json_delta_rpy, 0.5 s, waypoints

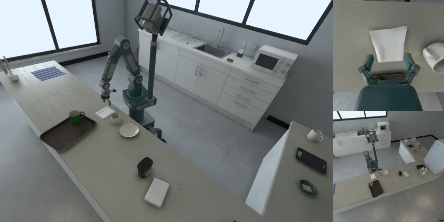R 332 49 87, -1 0 -100, -31 95 0, 65. Base. Camera 705 1261 1052, -52 -57 -64, -80 59 12

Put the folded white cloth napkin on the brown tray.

{"arm": {"position": {"x": 32.6, "y": 11.7, "z": -70.5}, "rotation": {"roll": 0.1, "pitch": -0.1, "yaw": 3.0}}}
